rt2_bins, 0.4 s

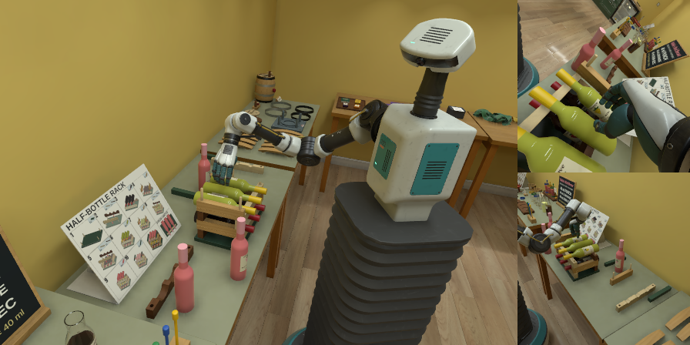R 480 -350 231, 6 -1 -100, 32 95 1, 34, tips 15 23 124, 21 71 125, 4 71 125, -13 72 122, -28 73 110. Base. Camera 576 788 902, -16 -86 -48, -99 15 7

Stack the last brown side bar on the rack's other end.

0 128 127 128 128 128 128 166 128 128 128 128 128 128 128 128 128 128 128 128 128 128 128 121 97 133
